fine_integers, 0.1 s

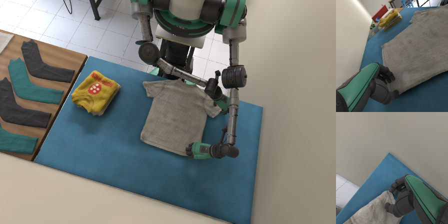R 351 319 30, -1 0 -100, 5 100 0, 32, tips 15 24 124, 21 70 126, 4 71 126, -13 70 122, -27 72 109. L 630 235 30, 1 -1 -100, -6 100 -1, 27, tips 15 -26 124, 21 -68 125, 4 -68 125, -13 -68 121, -28 -71 109. Base. Camera 854 52 1031, -36 0 -93, -25 96 9
35081,31883,2984,-834,-31338,-31,3158,1483,2364,12445,2113,6991,12552,392,7054,12550,-1302,7027,12195,-2732,7240,10948,62982,23471,3019,-921,31350,-123,2733,1492,-2566,12447,2099,-6800,12526,416,-6799,12535,-1254,-6831,12113,-2782,-7072,10945,0,0,0

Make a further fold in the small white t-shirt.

35052,31764,2245,-834,-31344,-33,3182,1490,2342,12447,2138,6956,12468,395,7059,12547,-1300,7032,12192,-2724,7175,10949,62950,23353,2272,-934,31356,-117,2689,1479,-2562,12476,2095,-6732,12572,415,-6802,12489,-1258,-6836,12110,-2774,-7057,10944,-2,7,-3
